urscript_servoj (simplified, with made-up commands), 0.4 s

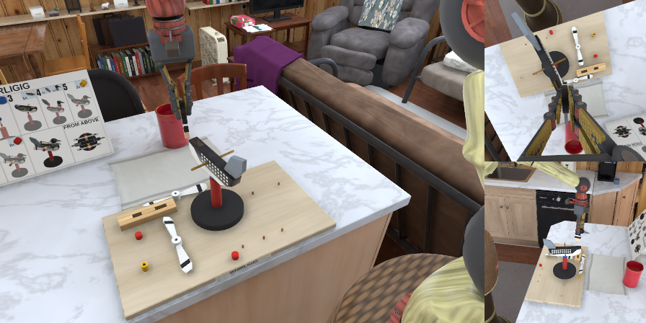R joints -6 26 21 72 -1 61 25, 704 63 319, -1 -1 -100, 33 94 -2, 12. Torso joints 416. Base. Camera 31 328 692, 67 -43 -60, -55 -84 -2
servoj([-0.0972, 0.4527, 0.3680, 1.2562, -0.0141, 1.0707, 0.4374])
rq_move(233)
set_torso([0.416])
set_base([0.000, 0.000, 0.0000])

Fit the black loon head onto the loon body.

servoj([-0.0720, 0.4446, 0.3689, 1.2642, -0.0173, 1.0752, 0.1198])
rq_move(255)
set_base([0.000, 0.000, -0.0001])
